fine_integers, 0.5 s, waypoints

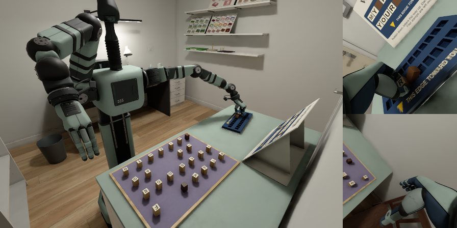R 482 -291 303, 0 0 -100, 100 0 0, 81, tips 13 -10 103, 18 89 104, 3 90 105, -11 90 102. L 443 704 33, 0 0 -100, -98 -19 0, 8, tips 13 -25 104, 13 -52 105, 6 -38 52, -8 -36 47. Base. Camera 885 -354 561, -67 59 -45, 67 74 -1
48242,-29121,30286,-22204,-22201,22,8060,1253,-1035,10329,1775,8898,10428,331,8962,10528,-1055,8989,10218,44295,70359,3269,-24184,20050,26,750,1305,-2503,10412,1288,-5206,10486,582,-3821,5218,-833,-3579,4667,0,0,0

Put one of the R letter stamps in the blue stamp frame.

48239,-29093,30296,-22204,-22202,1,8060,1251,-1032,10330,1776,8897,10428,329,8961,10529,-1056,8988,10219,44336,70349,3463,-24194,20056,31,1150,1320,-2230,10446,1270,-5438,10528,579,-3773,5251,-829,-3535,4701,0,16,1
